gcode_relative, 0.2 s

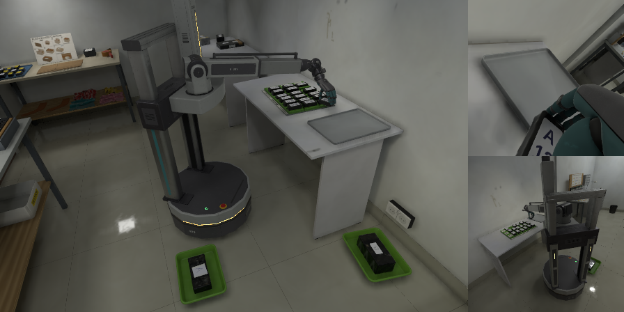R 737 362 818, 0 -1 -100, 86 -51 0, 86, tips 16 -3 122, 21 99 120, 4 98 123, -13 98 120, -28 94 102. Base. Camera 828 -1374 1587, -33 75 -57, 93 35 -8

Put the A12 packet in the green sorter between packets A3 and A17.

G91 G1 X-27.1 Y50.3 Z0.1 A0.1 B0.0 C10.2 S71.3
M100 (thumb) -1.0 -0.2 0.5
M100 (ring) -0.1 1.3 0.0
